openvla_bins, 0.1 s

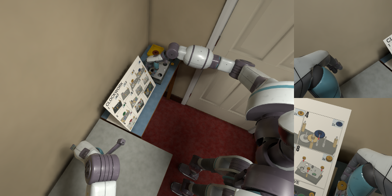R 22 -199 1257, -18 69 70, -87 -44 21, 16, tips 20 32 153, 23 82 155, 9 56 79. L -228 248 711, -2 48 88, 88 42 -21, 119, tips 21 14 152, 30 -130 154, 6 -130 154. Base. Camera 1897, 2 -48 -88

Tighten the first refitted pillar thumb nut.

128 128 128 128 124 123 36 127 128 128 128 128 128 128 128 128 128 128 128 128 128 128 255 128 128 128 128 128 128 128 128 128 128 128 128
